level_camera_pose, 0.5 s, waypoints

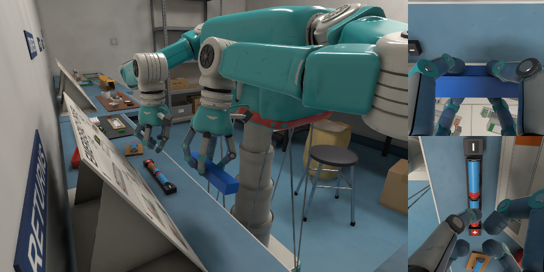R -129 269 600, 0 100 1, -97 -1 25, 6, tips 0 0 123, 19 0 91, 0 19 91, -19 0 91. L 1 239 446, -15 99 -7, 96 13 -25, 37, tips 0 24 121, 25 0 122, 0 -26 122, -26 0 122. Base. Camera 373, 0 36 93, 100 1 0
R468567400500600501403499525006t500500500i500500500m500500500r500500500 L500560362485599493596513475037t500500500i500500500m500500500r500500500 B500500500

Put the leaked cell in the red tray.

R468567400500600501403500525062t500453507i528500531m500529531r472500531 L500560361485599493596513475022t500469480i455498462m500545461r545498461
